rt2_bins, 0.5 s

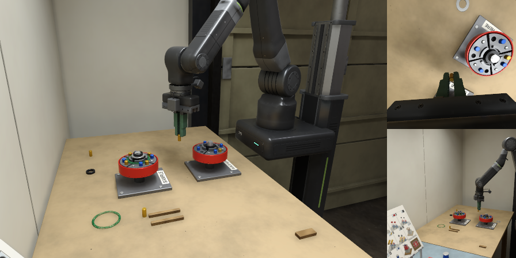R 472 89 117, 1 0 -100, -60 80 0, 9. Base. Camera 691 882 395, -30 -90 -31, -95 31 1

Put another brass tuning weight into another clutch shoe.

0 74 145 146 129 128 199 255 128 128 128
